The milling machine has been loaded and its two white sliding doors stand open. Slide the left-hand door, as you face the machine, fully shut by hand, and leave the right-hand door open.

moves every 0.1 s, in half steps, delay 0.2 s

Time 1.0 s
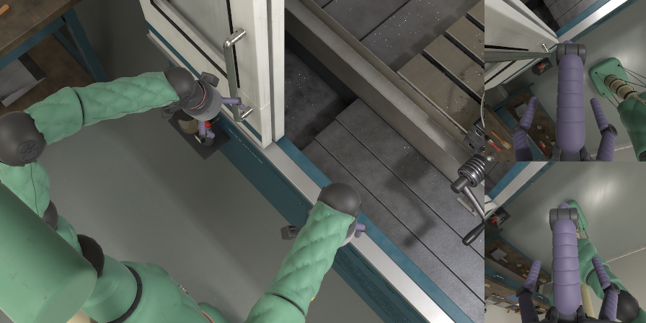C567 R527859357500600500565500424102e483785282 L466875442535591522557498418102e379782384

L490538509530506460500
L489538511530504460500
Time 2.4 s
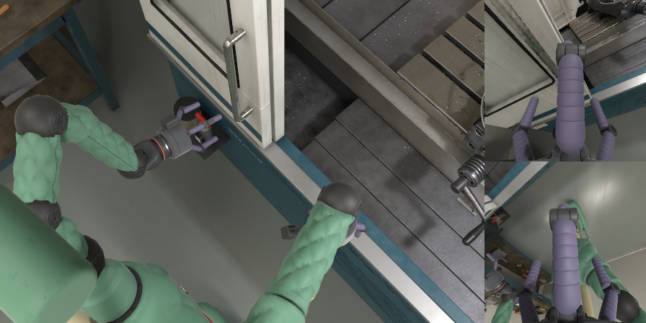C567 R527859357500600500566500424102e483785282 L458901452578517561562499421102e384807408

L506508538517492483500
L508504532512496491500
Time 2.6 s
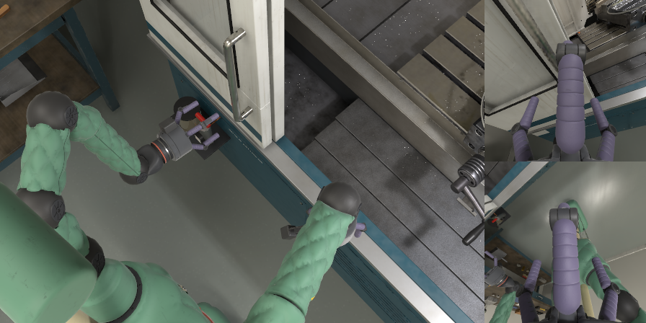C567 R527859357500600500566500424102e483785282 L458903455576506564564498423102e386815413

hold
hold
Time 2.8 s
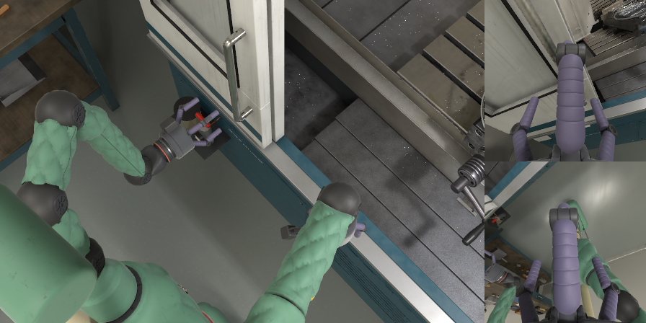C567 R527859357500600500566500424102e483785282 L459904458576501566566499424102e387819416

hold
hold
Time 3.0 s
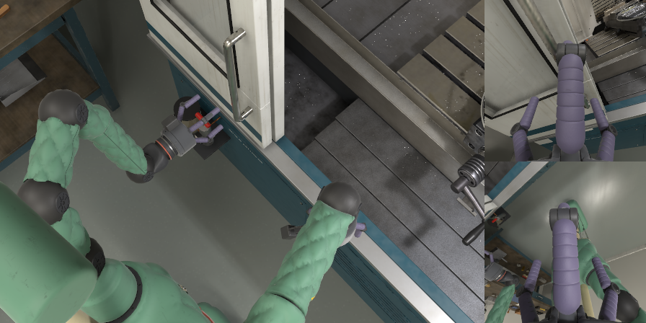C567 R527859357500600500566500424102e483785282 L459904459575500566566500425102e388820417

hold
hold
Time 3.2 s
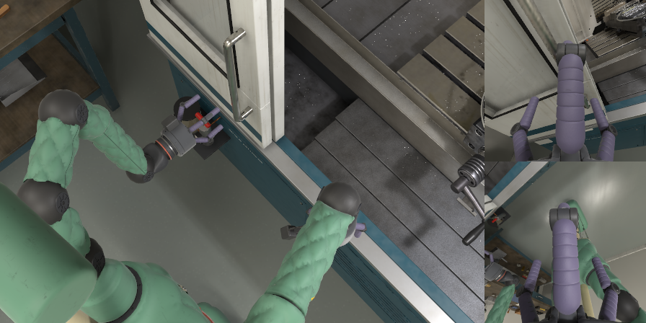C567 R527859357500600500566500424102e483785282 L459904459575500566566500425102e388820417

L500494496
L500492496
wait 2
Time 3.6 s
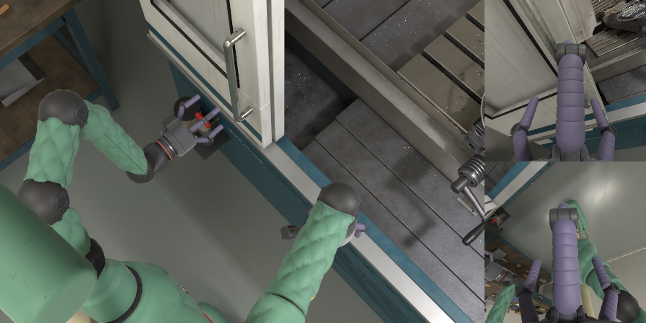C567 R527859357500600500566500424102e483785282 L459904459575500566566500425102e388819416

hold
L513498511500500500493
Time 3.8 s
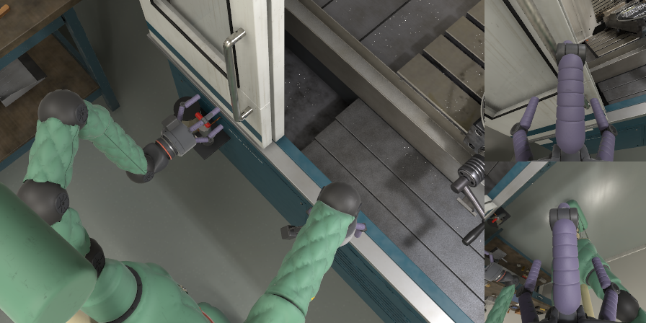C567 R527859357500600500566500424102e483785282 L459903459575500566566500425102e388819416

L527498525502500500486
L548496543
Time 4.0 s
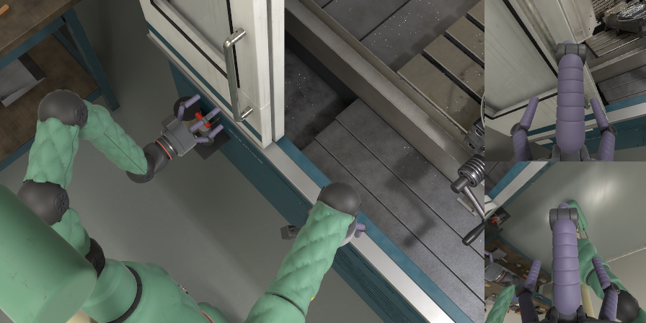C567 R527859357500600500566500424102e483785282 L459903459575500566566500425102e388819416

L559496555500500500479
L563494557
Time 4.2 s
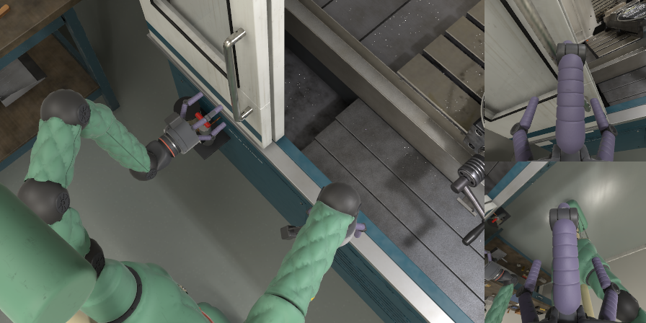C567 R527859357500600500566500424102e483785282 L463903463575500566566500425102e390820417

L557496551500500500480
L542496538
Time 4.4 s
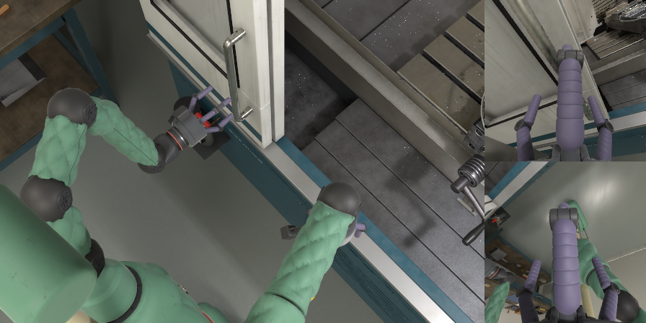C567 R527859357500600500566500424102e483785282 L469903468576500565565500424081e394821419

L529496524
L517496513
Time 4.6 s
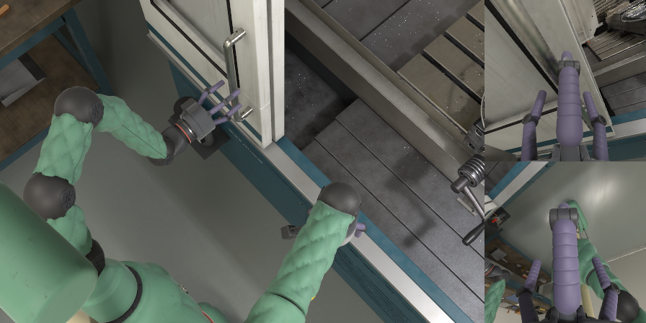C567 R527859357500600500566500424102e483785282 L473903472576500565565500424073e396822420

hold
hold
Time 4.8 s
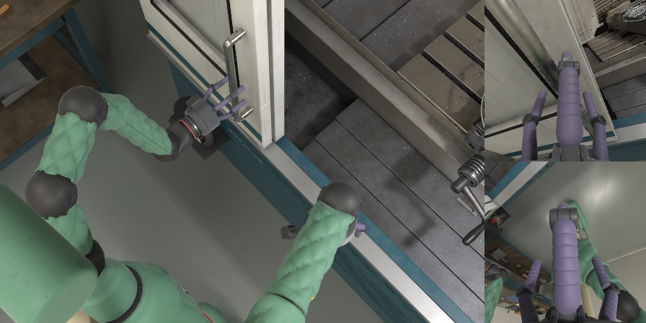C567 R527859357500600500566500424102e483785282 L475903474576500565565500424073e398823420

L498496498500500500460
L498496496500500500460
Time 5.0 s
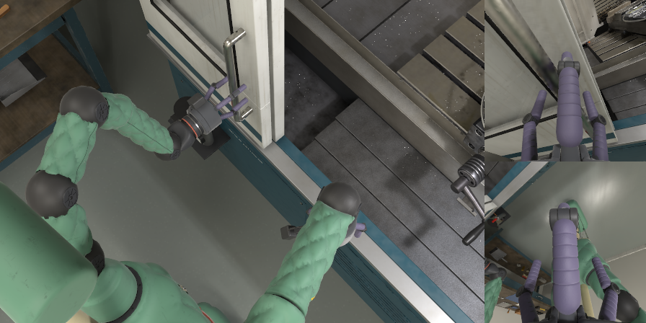C567 R527859357500600500566500424102e483785282 L475903474576500566566500424073e398823420

L498496496500500500460
hold
hold
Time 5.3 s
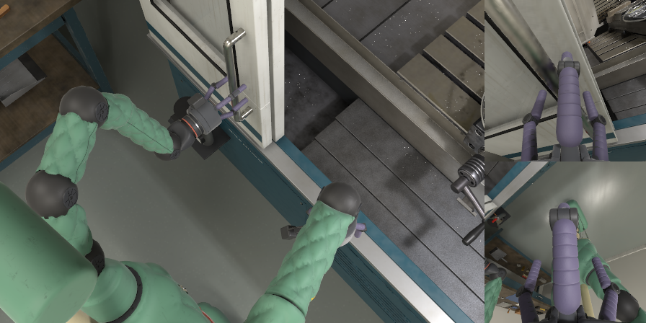C567 R527859357500600500566500424102e483785282 L475903474576500566566500424073e398823420

L500496498500500500460
L500496498500500500460
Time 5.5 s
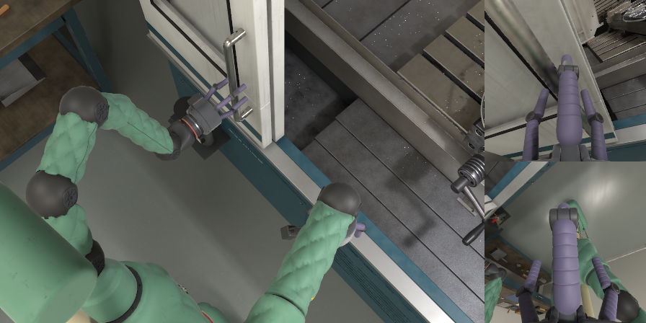C567 R527859357500600500566500424102e483785282 L475903474576500566566500424048e398823420

L496494502500498500466
R498496498
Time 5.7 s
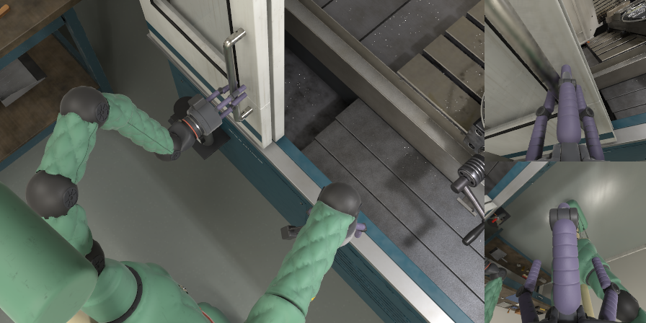C567 R527859357500600500565500424102e483785282 L476903473576500565565500424033e398823420

hold
hold
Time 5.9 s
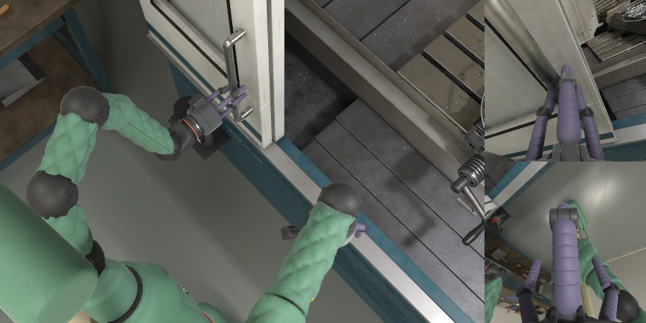C567 R527859357500600500566500424102e483785282 L476903473575500566566500425033e398822420

hold
hold
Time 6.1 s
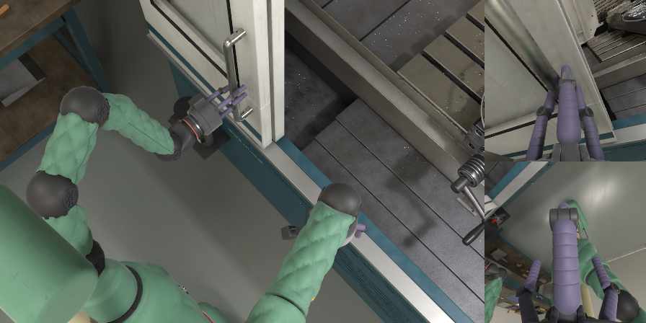C567 R527859357500600500566500424102e483785282 L476903473575500566566500425032e398822420

hold
L505496490
L517496477
L536496458
L554496433
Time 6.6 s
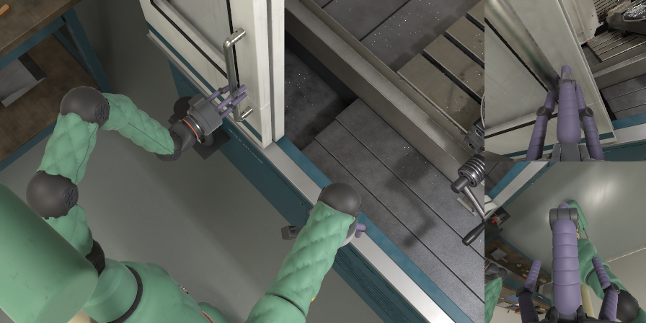C567 R527859357500600500566500424102e483785282 L476903473575500566566500425032e398822420

L581496403
L605496376500506500500
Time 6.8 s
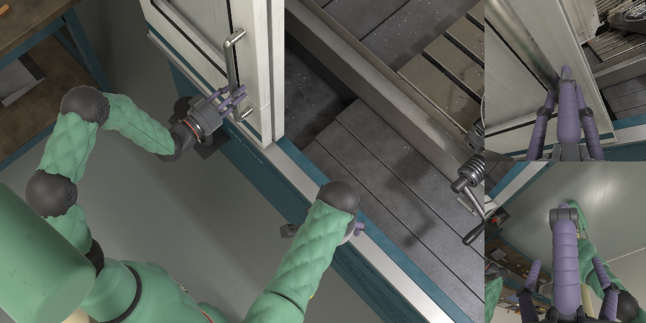C567 R526859358500600500566500425102e483785282 L476903473574500567567500426032e400822419

L618496361
L622496357
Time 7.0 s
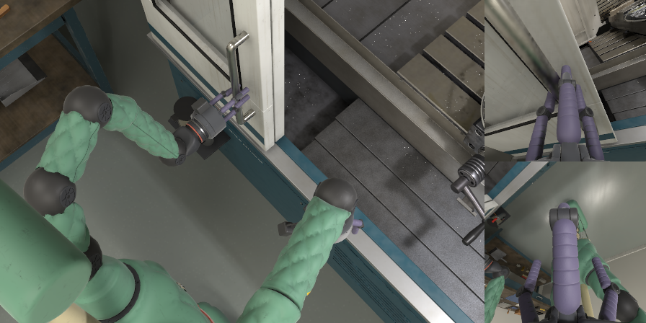C567 R526859358500600500566499425102e483785282 L481903468573500568568500427032e406822417

L615496365
L605496376
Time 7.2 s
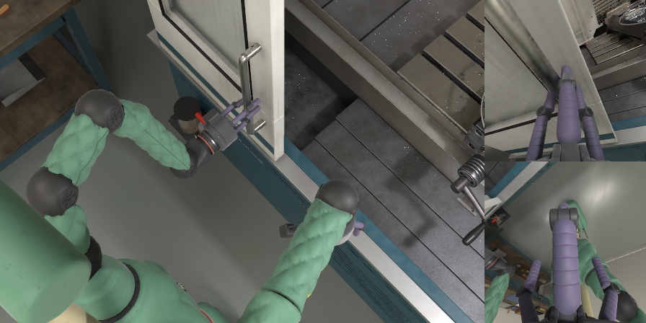C567 R527859357500600500565500424102e483785281 L490903457573500568568500427032e414822413

L598496386
R494498502 L598496386
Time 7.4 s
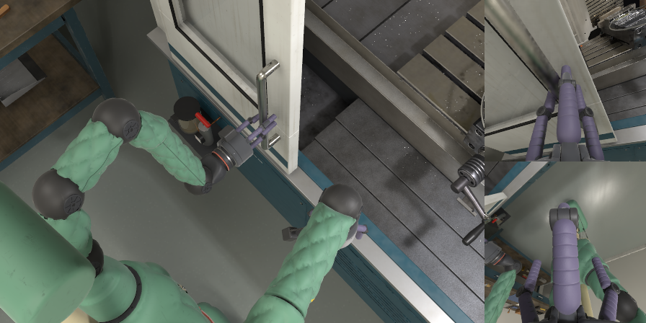C567 R528859356500600500565500424102e483785281 L500903446574500567567500426032e422823408

L600496384
R502498496 L605496378
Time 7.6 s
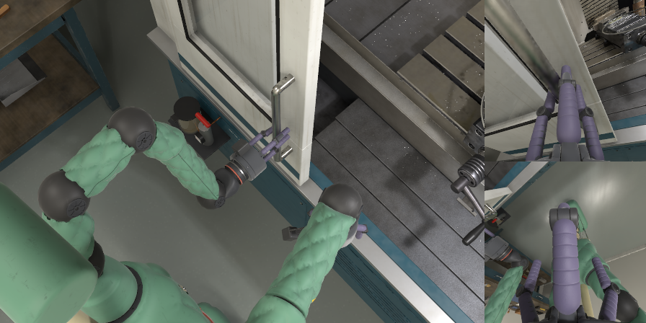C567 R527859357500600500566500424102e483785282 L507903438574500568568500426032e429823403

R506498492 L611496372
L613496369
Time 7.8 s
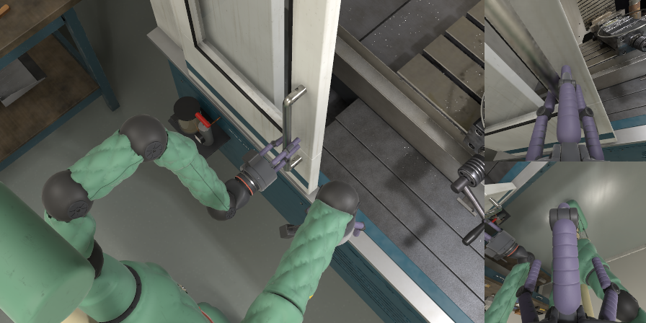C567 R526859358500600500566500425102e483785282 L513903431573500568568500427032e436824397

L613496369
L609496374
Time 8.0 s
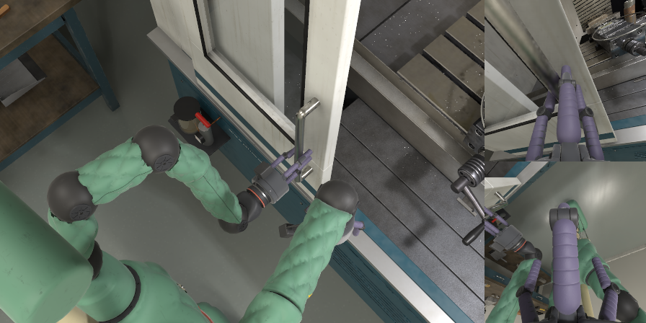C567 R527859358500600500566500424102e483785282 L521903421573500568568500427032e443825390

L607496378
L605496380
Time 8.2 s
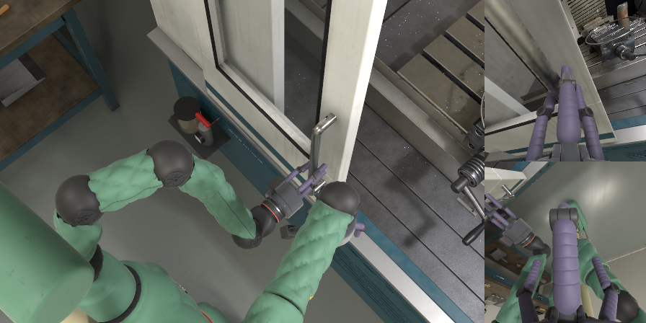C567 R527859357500600500565500424102e483785282 L530903411574500568568500426032e449826382

R500498498 L605496380
L605496380
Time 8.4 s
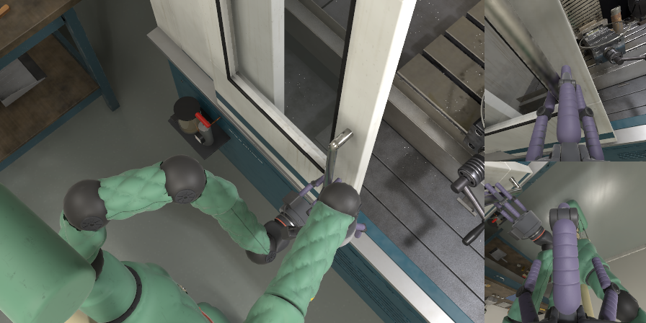C567 R527859357500600500565500424102e483785282 L537903402574500568568500426032e454827375

L604496382
L598496388
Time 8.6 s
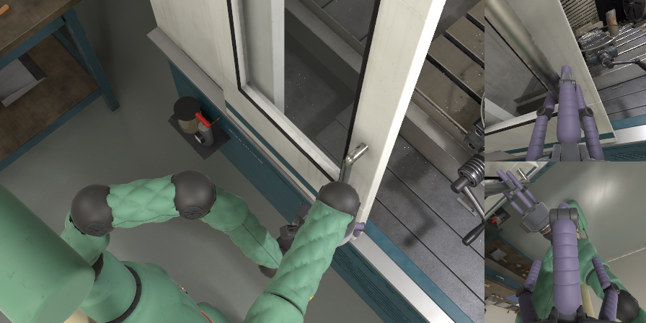C567 R527859357500600500566500424102e483785282 L545903394573500568568500427032e459830367

L587496401
L573496416
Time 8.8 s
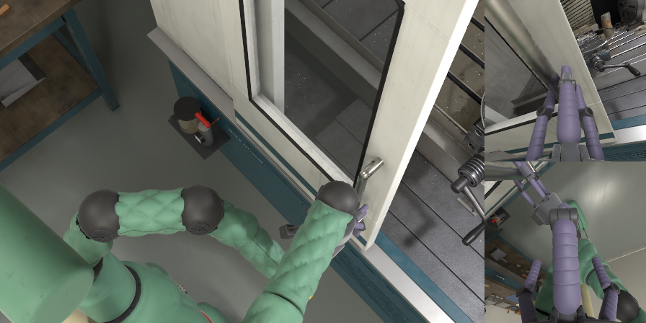C567 R527859357500600500566500424102e483785282 L552903385573500568568500427032e463832360

L555496437
L539496454
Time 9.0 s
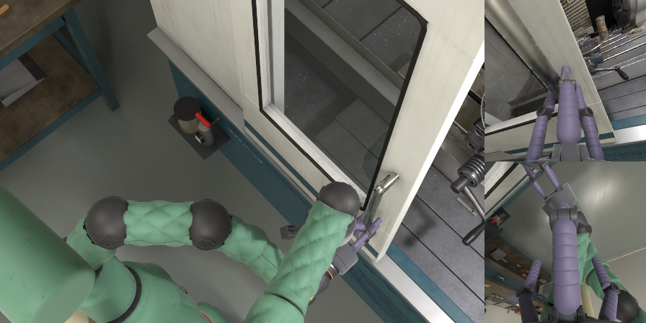C567 R527859357500600500565500424102e483785282 L559903377574500568568500426032e465835354

L525496473
hold
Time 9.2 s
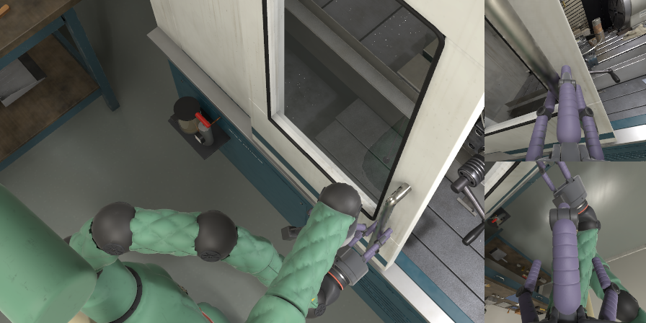C567 R528859356500600500565500424102e483785282 L563903372574500567567500426032e467836351

hold
hold
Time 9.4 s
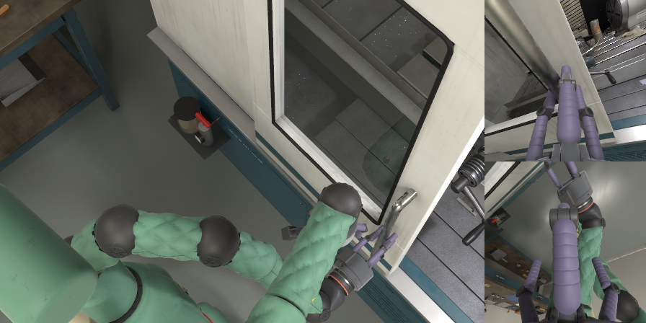C567 R527859357500600500566500424102e483785282 L565903371574500567567500426032e467837351

hold
hold
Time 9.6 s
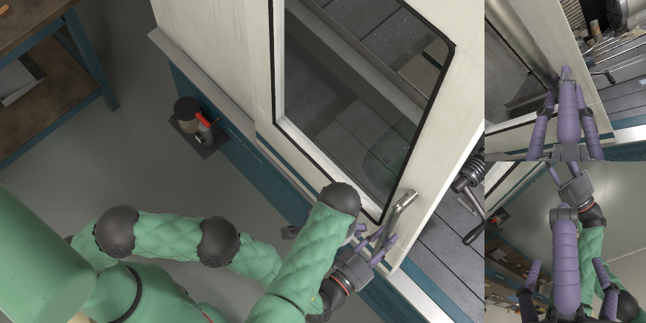C567 R527859357500600500566500424102e483785282 L565903371574500567567500426032e467837351

L509496489
L513496485
L517496481
L519496479
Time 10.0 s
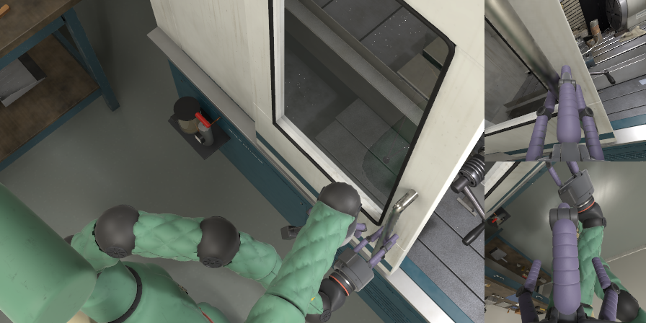C567 R527859357500600500566500424102e483785282 L565903371574500567567500426032e467837350

L521496477
R502498496 L523496475
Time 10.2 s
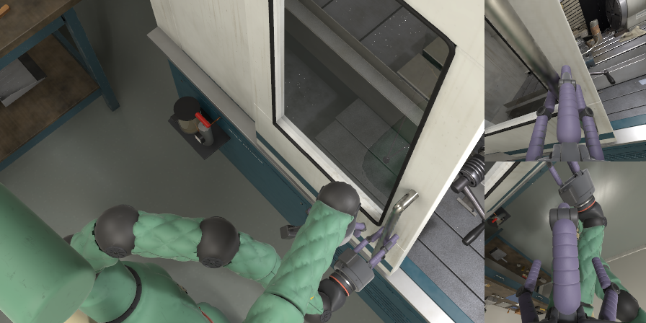C567 R527859357500600500566500424102e483785282 L565903370574500567567500426032e467837350

L521496477
L519496479
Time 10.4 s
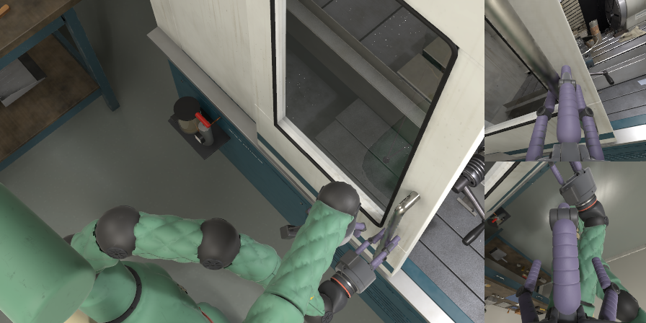C567 R527859357500600500565500424102e483785282 L566903369574500567567500426032e468838349

L521496477
L525496473
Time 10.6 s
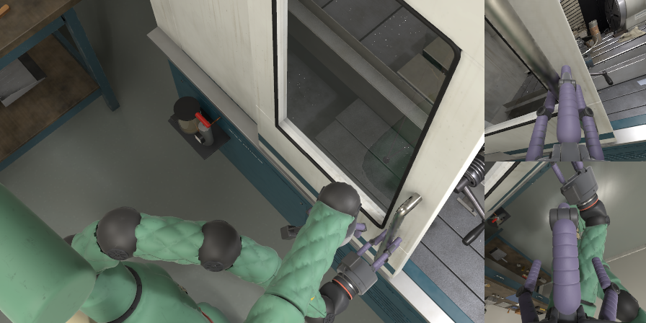C567 R527859357500600500566500424102e483785282 L567903368574500567567500426032e468838349

L528496468
L504498496500502500500
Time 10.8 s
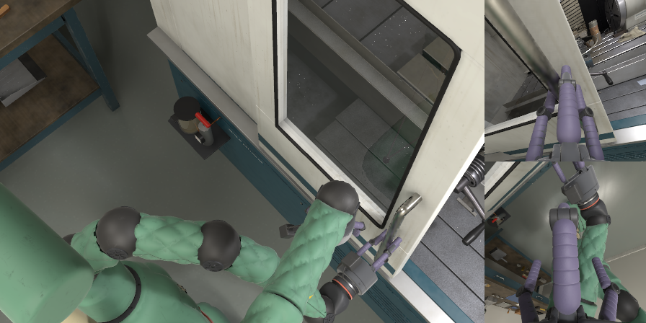C567 R526859358500600500566500424102e483785282 L567903368574500567567500426032e468838348

hold
L506498494
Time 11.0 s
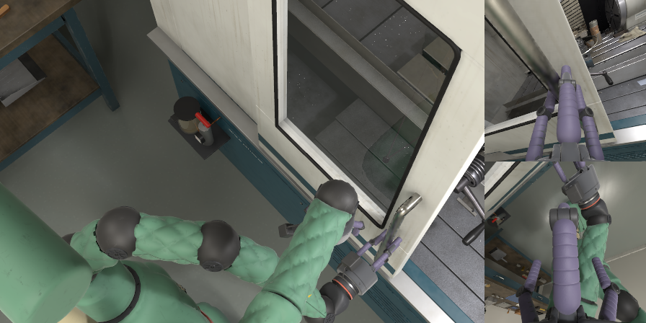C567 R526859358500600500566500424102e483785282 L567903369574500567567500426032e468839348

L504498494
hold
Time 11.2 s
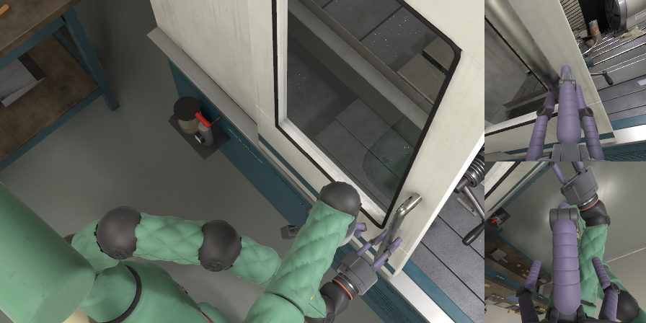C567 R528859356500600500565500424102e483785282 L567903369574500567567500426032e468838349

R498498500 L506498492
L506496494500506500540
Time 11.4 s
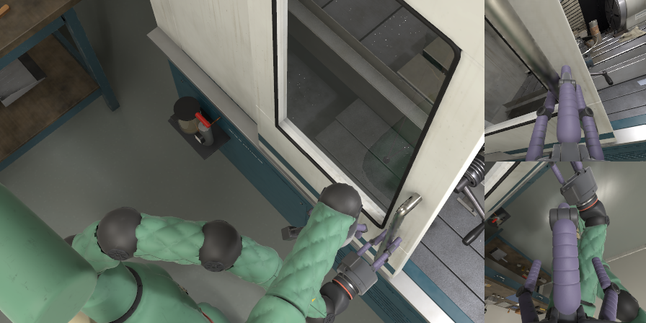C567 R527859357500600500565500424102e483785282 L567903369574500567567500426032e468838349

L502496498500506500540
L500496500500506500540
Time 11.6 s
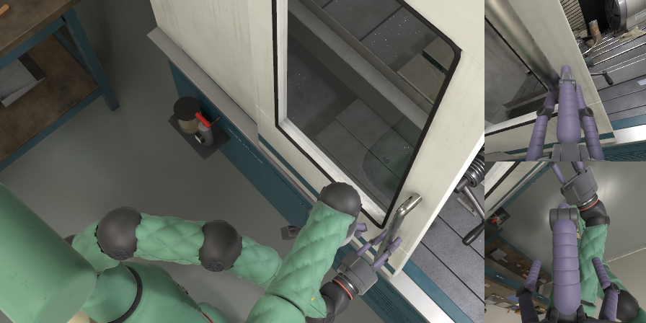C567 R527859357500600500566500424102e483785282 L567903369574500567567500426032e468838349

L498496502500504500540
R496496500 L498496502500502500540
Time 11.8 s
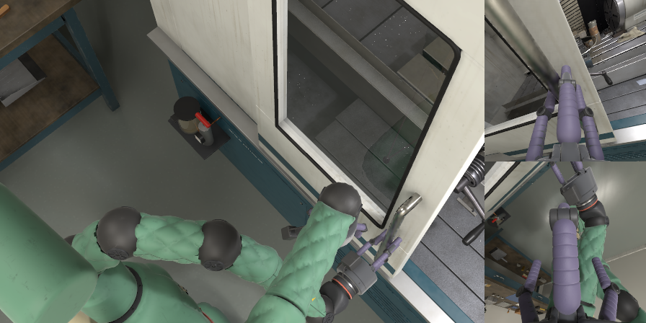C567 R528859357500600500566500424102e483785282 L567903368575500566566500425032e467837349

L496496502500502500538
L486496493
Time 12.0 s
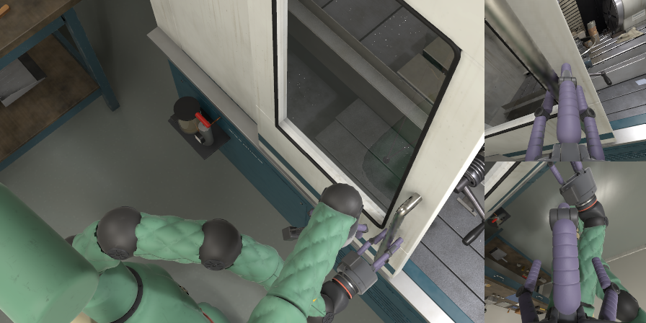C567 R528859356500600500565500424102e483785282 L567903369575500566566500425054e467837350

L469496476
L445496453
